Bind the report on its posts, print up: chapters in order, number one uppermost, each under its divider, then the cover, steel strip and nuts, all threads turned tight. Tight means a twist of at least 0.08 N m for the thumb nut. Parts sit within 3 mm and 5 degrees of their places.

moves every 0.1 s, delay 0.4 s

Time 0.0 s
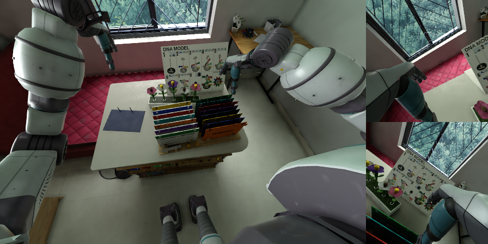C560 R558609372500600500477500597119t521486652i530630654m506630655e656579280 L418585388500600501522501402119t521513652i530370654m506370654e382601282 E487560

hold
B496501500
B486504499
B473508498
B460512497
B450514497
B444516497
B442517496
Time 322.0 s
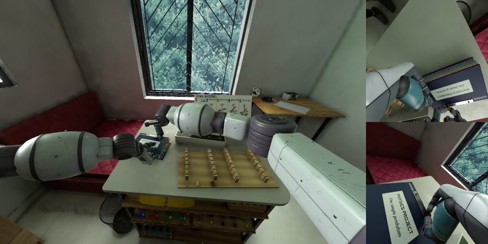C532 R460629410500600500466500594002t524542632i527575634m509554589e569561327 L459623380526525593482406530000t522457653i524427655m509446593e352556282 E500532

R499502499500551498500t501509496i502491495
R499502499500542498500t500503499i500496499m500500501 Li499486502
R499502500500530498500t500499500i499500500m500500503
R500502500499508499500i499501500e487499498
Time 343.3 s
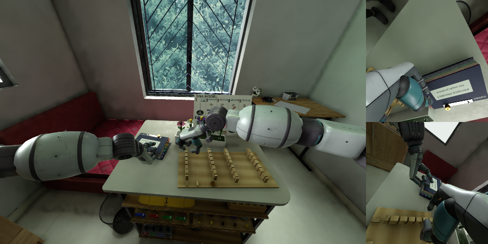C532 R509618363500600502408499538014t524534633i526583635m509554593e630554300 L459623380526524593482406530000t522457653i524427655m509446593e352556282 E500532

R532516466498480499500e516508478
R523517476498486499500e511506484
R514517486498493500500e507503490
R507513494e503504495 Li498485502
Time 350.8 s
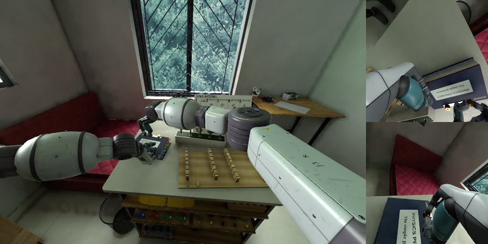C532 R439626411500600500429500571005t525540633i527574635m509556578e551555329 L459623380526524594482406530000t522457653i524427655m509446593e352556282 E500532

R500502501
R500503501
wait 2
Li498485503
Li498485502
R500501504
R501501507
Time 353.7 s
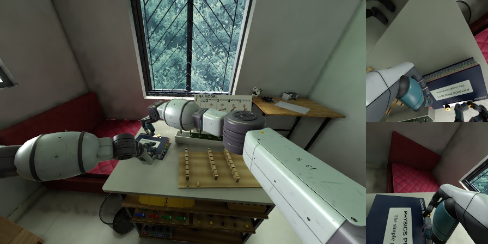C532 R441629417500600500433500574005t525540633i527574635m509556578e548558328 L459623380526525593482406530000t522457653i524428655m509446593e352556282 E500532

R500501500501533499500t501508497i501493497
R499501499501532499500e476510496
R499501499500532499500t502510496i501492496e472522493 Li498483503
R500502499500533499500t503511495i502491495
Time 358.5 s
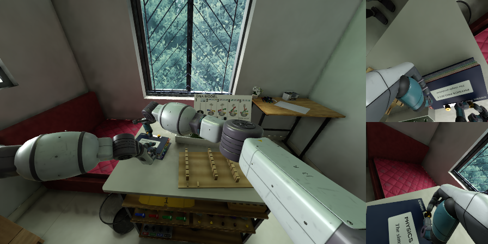C532 R441628417501600501445500583007t524538633i527577635m509554590e547566327 L459623380526525593482406530000t522457653i524428655m509446593e352556282 E500532

R500501501500533500500i503484492m500500496
R500501500500539500500t504517492m500500496
R500501500500543500500t504516493i503485493m500500496 Li498482503
R500501500500547499500t504514494i503487494m500500496
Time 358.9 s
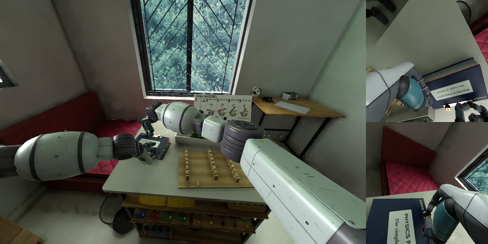C532 R441629417500600500442500581002t524542632i527575634m509554589e548566327 L459623380526525594482406530000t522457653i524428654m509446593e352556282 E500532

R499501500501551499500t503513494i502488494m500500496e443495493
R499501500501549498500t503512495i501489495m500500496
R499501500500541498500t503511495i501491495m500501497 Li498483503
R500501500500528498500t503510496i502492496
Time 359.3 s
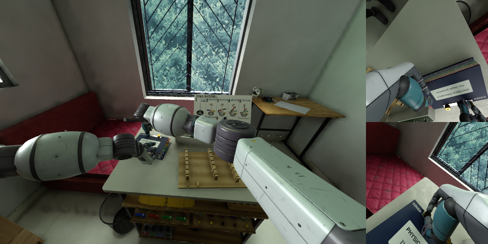C532 R441629416499600499498501600002t523542632i527575635m509554584e542566327 L459623380526524594482406530000t522457653i524428654m509446593e352556282 E500532

R501501501500513498500t503509496m500501499 Li498483503
R501501501i501493496
Rt503508497
hold
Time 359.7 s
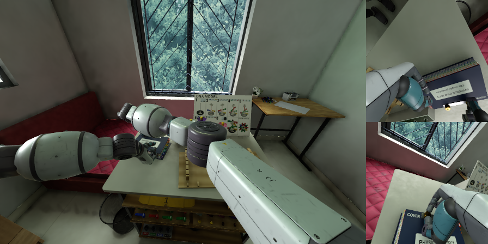C532 R441628415499600500559501580003t523542632i527575635m509555579e519564322 L460623380526524594481406529000t522457653i524427655m509446593e352556282 E500532

Rt501504498i501496498 Li498484502
R500501502500501500500t500501500i501500500 Li498485502
R500502502500496500500t499500500
R500502502500484500500t500500499i500501500
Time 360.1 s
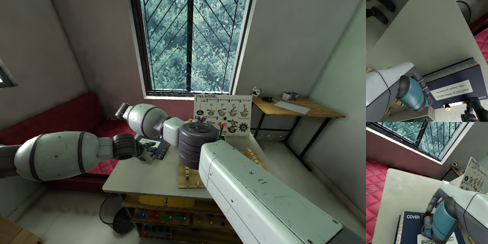C532 R441628415500600500564500576003t524541633i527575634m509555579e512564320 L459623380526524594482406530001t522457653i524426655m509446593e352556282 E500532

R501502503500470500500e548501515
R501502504499457501500t501499500i500501500 Li498485502
R501502503498450501500t500499500i499502500e562502512
R501502503499449501500t500499500 Li498486502
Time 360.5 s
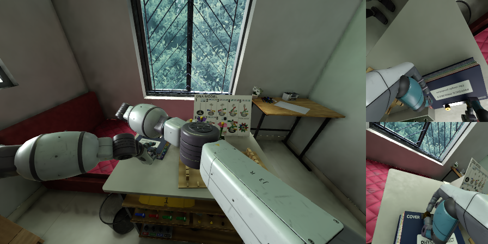C532 R441628416500600500560500580005t523540633i527576635m509555579e513564320 L460623380526524594481406529000t522457653i524426655m509446593e352556282 E500532

R499501503499452502500i500501500e542503504
R499502503499458502500
R499501503499463502500t501502500i500499500m500499514e517499501
R499501502499469502500t500501500
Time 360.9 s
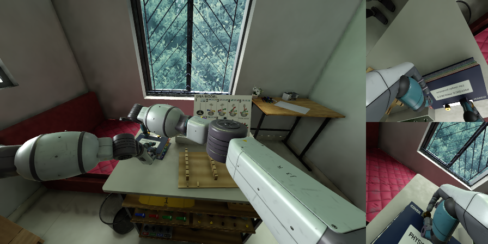C532 R441629416502600500500500600008t524539633i527578635m509555579e535565326 L459623380526524594482406530000t522457653i524427655m509446593e352556282 E500532

R499500502500478502500t501505498i500495498m500500509
R499502501499495501500t502512495i502489495m500500499
R500501501499512501500t502519491i503483491m500500496
R500501501500526500500t502519491i503482490m500500496
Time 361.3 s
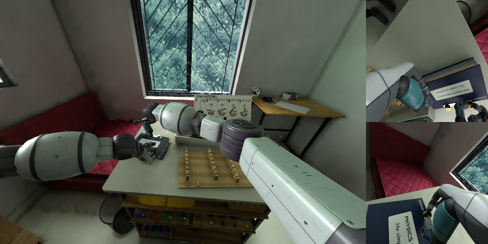C532 R441629417501600500443500582007t524539633i527578635m509554587e547565327 L459623380526525594482406530000t522457653i524427655m509446593e352556282 E500532

R500500500500535500500m500500496 Li498485502
R500501500500540500500t502518492i503482491m500500496
R500501500500544499500t502516492i503484491m500500496
R500501500501548499500t502515493i503485492m500500496 Li498484502
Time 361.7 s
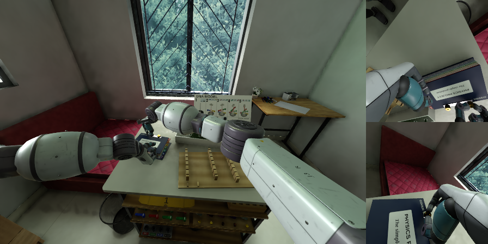C532 R441629417500600500443500582002t524542632i527576634m509554588e548566327 L459623380526525593482406530000t522457653i524427655m509446593e352556282 E500532

R499501500501552499500t502512494i503487493m500500497e442496491
R499501500500548498500t501506497i501494497m500500499
R499500500500538498500t500501500i499500500m500500502 Li498483503
R500500501500517498500t500499500i499501500
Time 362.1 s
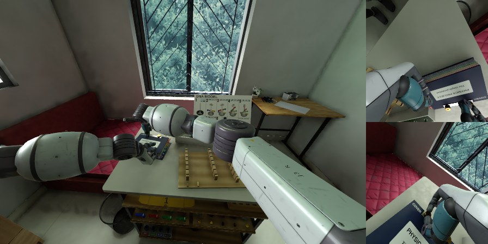C532 R441629416499600499502501600002t524542632i527575635m509554583e541565327 L459623380526524594482406530000t522457653i524428655m509446593e352556282 E500532

R501501502500491498500i500501500m500500502
R502502503500469499500i500501500e544500513 Li498484502
R502502503499455500500t501499500i500502500
R501502503499450500500t500498500
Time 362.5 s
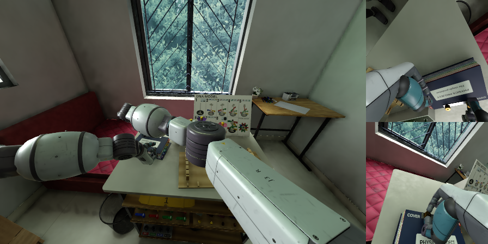C532 R441628415499600500560501580004t524541632i526576635m509554583e518564322 L460623380526524594481406530000t522457653i524427655m509446593e352556282 E500532

R500502503499450501500e550503507
R500502503499454502500 Li498483503
R500501503499459502500e526501502
R500502503499464502500t500503501i500497500m500500509e516499501
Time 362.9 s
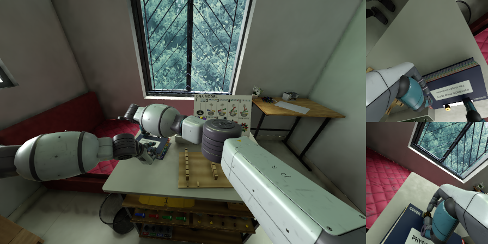C532 R441628416501600500514500599007t525539633i526578635m509554584e531564325 L459623380526524594482406530000t522457653i524428655m509446593e352556282 E500532

R499501503499471502500t500501500i500499499
R499501502499481501500t501507498i501494497m500500504
R500501501500498501500t501514494i502487494m500500497
R500501501500515501500t503521489i504481490
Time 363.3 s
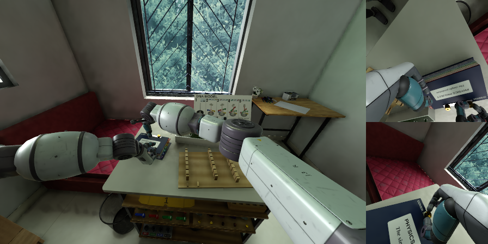C532 R441629417501600500451500587008t524538633i526579635m509554584e546565327 L459623380526525594482406530000t522457653i524427655m509446593e352556282 E500532

R500501501500528500500m500500496
R500501500500536500500t503520491i503482491m500500496
R499501499500541500500t503519491i500483491m500500496
R499501500500544499500t504516493i499486493m500500496
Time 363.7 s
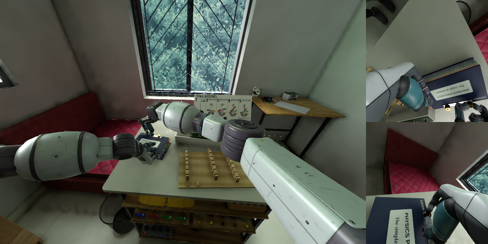C532 R441628417500600501438500578003t524541632i527576634m509554589e548565327 L459623380526525594482406530000t522457653i524427655m509446593e352556282 E500532

R500501500500549499500t505514493i500487493m500500496
R500501500500552499500t504511495i502490495e439496490
R500501500500546498500t501505498i500496498m500500501
R500501500500535498500t499500500i499500500m500500503
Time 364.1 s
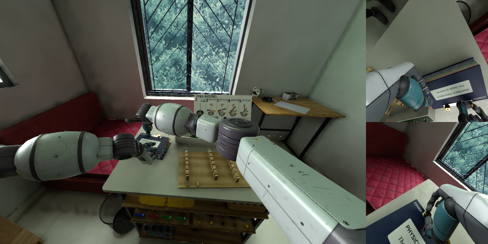C532 R441629416499600500488500599002t522542632i527575635m509554584e544564327 L459623380526524594482406530000t522457653i524427655m509446593e352556282 E500532

R500501500500512498500i500501500 Li499485502
R501501501500487498500t500500499i500501500m500500501
R502502503500466499500t500499500i500501500e549500513
R501502504500453500500t500498500i499502500
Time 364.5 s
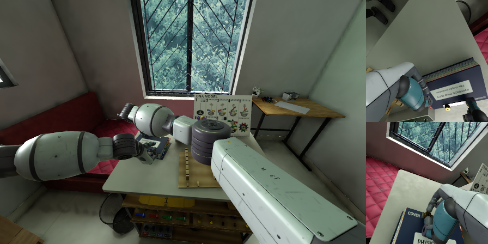C532 R441628416499600500554501584003t522541633i527575635m509554582e522564323 L460623380526524594481406529000t522457653i524427655m509446593e352556282 E500532

R501502503499449501500t500498500e559500511 Li498484502
R500502503499450501500
R499500503499455501500t501499500m500500503
R499501502499460502500m500500505e523502502
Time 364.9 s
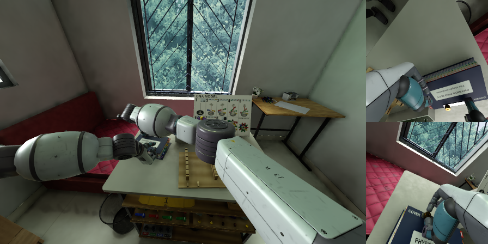C532 R441628416501600500530499596006t522539633i527577635m509554584e525564324 L459623380526524594482406530000t522457653i524427655m509446593e352556282 E500532

R500501503499466502500t502504500i500497500m500500508 Li498483503
R500501503499472502500t502502500i500498499e506503500
R499502501499484502500t502508497i501492497m500501501 Li498483503
R499501501500502501500t503515493i503486493m500500496
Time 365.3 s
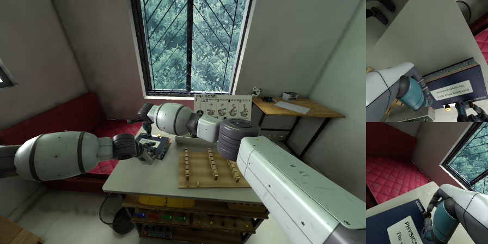C532 R441628416502600500460500592008t522538633i526579635m509554586e545565327 L459623380526525593482406530000t522457653i524428654m509446593e352556282 E500532

R500501501500518500500t503521490i504481490
R500501500500529500500t503519491i504483491m500500496e495499500
R499501500500535500500i502482490m500500496
R498501499500540500500t502517491i498484491m500500496
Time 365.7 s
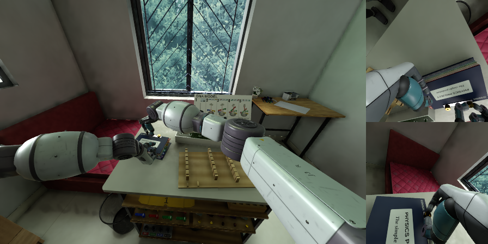C532 R441628417500600500434500575003t524541632i527576634m509554591e548565327 L459623380526525594482406530000t522457653i524427655m509446593e352556282 E500532

R498501499500545500500t503514493i497487493m500500496e465494498
R498501500500550499500t503512494i499488494m500500496
R499501500500552498500t502511495i502490495m500500496
R499501500501545498500t502510496i501491496m500501497
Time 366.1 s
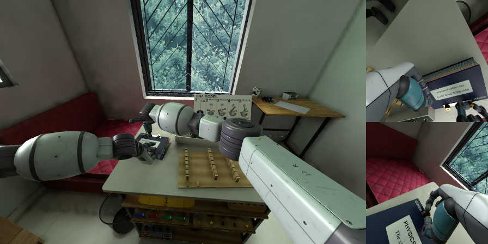C532 R441628416500600500473500596002t523542633i532575635m509554585e546564327 L459623380526524594482406530000t522457653i524427655m509446593e352556282 E500532

R499501500501535498500t502509496i501492496
R500501500500520498500t502508497m500501499
Rt502507497i502493496m500501499
R500501501500502499500i501493496 Li498485502
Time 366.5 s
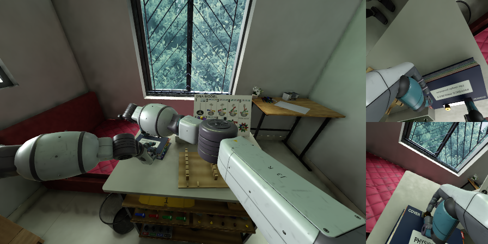C532 R441629416499600499544501590002t524542633i527575635m509554580e527564325 L459623380526524594482406529000t522457653i524427655m509446593e352556282 E500532

hold
Rt501507497
Rt501506498i501494497
Rt500502499i500498499
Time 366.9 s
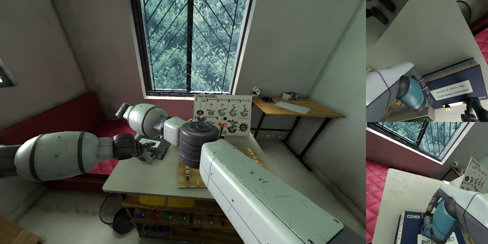C532 R441629415500600500564500577003t525542633i527575635m509556579e513563320 L459623380526524594482406530000t522457653i524427655m509446593e352556282 E500532

R500501502500499500500t500499500i500501500
R500501502500490500500e519497507
R501502503500478500500t500499500i500501500
R502502504499463500500
R501502504499452501500t500498500i500502500e564502514
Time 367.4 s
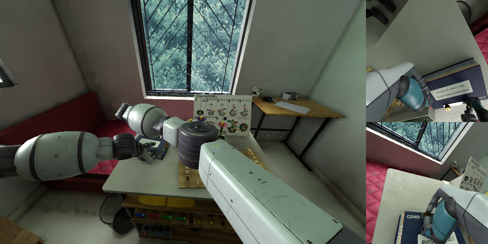C532 R441628415500600500565500576004t525541633i526576635m509556578e512563320 L459623380526524594482406530000t522457653i524427655m509446593e352556282 E500532

R501502503499448501500e561501510
R501501503499449501500e549498507
R500502503499454502500
R499501503499460502500t499501500m500499507e523503501
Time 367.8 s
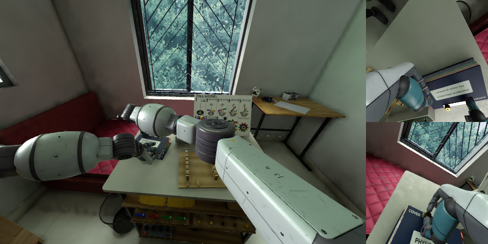C532 R441629416501600500528499596007t525539633i526577635m509556578e525563324 L460623380526524594481406530000t522457653i524427655m509446593e352556282 E500532

R500502502499467502500t499504500i500496500m500498514 Li498484503
R500500502499473502500t500503499i500497499
R500501502499488501500t501510496i501492496m500500504
R499501502499506501500t502517492i503485492m500500497
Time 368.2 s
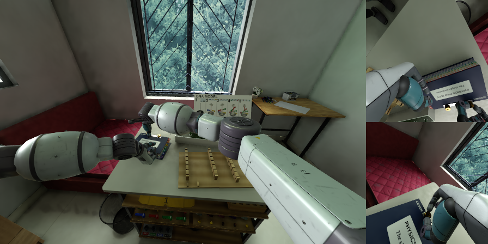C532 R441629417502600501458500591009t525538633i526579635m509556579e545563327 L459623380526524594482406530000t522457653i524427655m509446593e352556282 E500532

R499502500500521501500t503520490i504482490
R500501500500530500500t503519491m500500496 Li498485502
R499501500500536500500m500500496
R498501500500542500500t502517492i500484492m500500496
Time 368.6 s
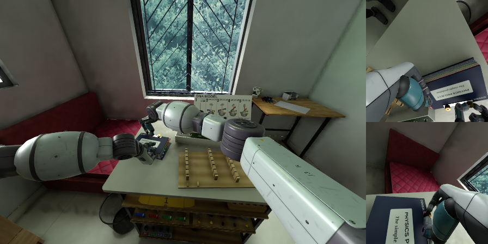C532 R441628417501600500435500576003t524541632i527576634m509554591e548565327 L459623380526525593482406530000t522457653i524427656m509446593e352556282 E500532

R499501500501546500500t504516492i500485492m500500496
R499501500501550499500t504515493i501486493m500500496e449497493 Li499485501
R499501500500551498500t502510496i501491496m500500498
R498501500500544498500t500503499i500497499m500500501 Li498484502
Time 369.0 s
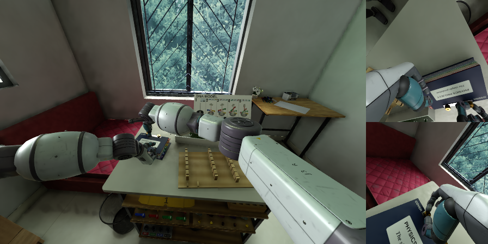C532 R441629416499600499476500597002t523542632i530576635m509554585e546564327 L459623380526524594482406530000t522457653i524427656m509446593e352556282 E500532

R499501500500530498500t499500500i500501500m500500503
R500501501501504498500t499499500
R501501503501480499500t500499500i500501500e529498510
R502502504500462500500i500500499 Li498484503
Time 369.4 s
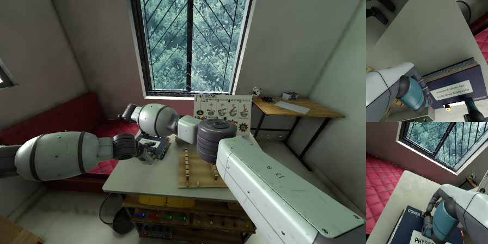C532 R441629416499600499546501589003t524542633i527576635m509554581e526563325 L460623380526524594482406529000t522457653i524428654m509446593e352556282 E500532

R501502503499451500500t501499499i500501499e561500513
R501502503499449500500
R500501503499452501500t500499499i500501500 Li498484502
R500501503499457502500e533504502
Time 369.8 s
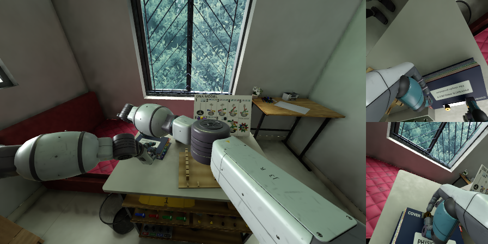C532 R441629416500600500541500591006t523540633i527577635m509554584e522563323 L459623380526524594481406530000t522457653i524427655m509446593e352556282 E500532

R500501503499462502500t501500501i499501501m500500507e521498502
R500501503499468502500t501504501i499497501m500500509
R499500503499474502500i500496501
R499501502499489501500t500503499i500497499m500501502 Li498483503
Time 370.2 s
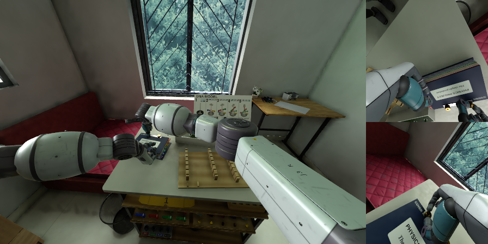C532 R441629416502600500470500595007t523539632i527578634m509554584e543564327 L459623380526524594482406530000t522457653i524428655m509446593e352556282 E500532

R499501501500508501500t501509496i502492495m500500497
R500502501500522501500t502516492i503486492m500499496 Li498483503
R500501501500531500500t502516492m500500496
R500500500500537500500t502516493i502486493m500500496
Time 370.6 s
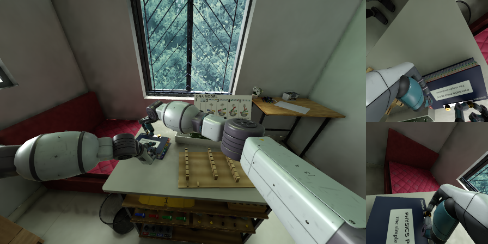C532 R441628417500600500433500574005t524540633i526577636m509554593e548565327 L459623380526525594482406530000t522457653i524428655m509446593e352556282 E500532

R499500500500542500500m500500496 Li498484502
R500500500500547499500t503514494i502487494m500500496e459495497
R500500500500551499500t503513494i502488494m500500496
R499500500500550498500t501508496i501492496m500500498 Li498484502
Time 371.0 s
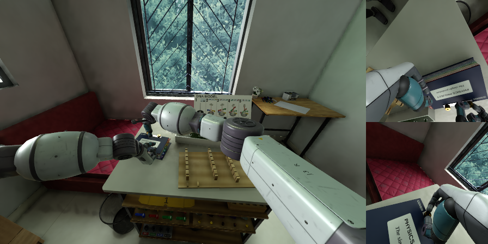C532 R441629416500600500463500593002t524542632i528575634m509554588e547564327 L459623380526524594482406530000t522457653i524426656m509446593e352556282 E500532

R499500500500542498500t500502499i500498499m500500502e437496485
R500500500501527498500t499500500i500501500 Li498484502
R501500501501502498500t500499500
R501501502500479499500i500501500
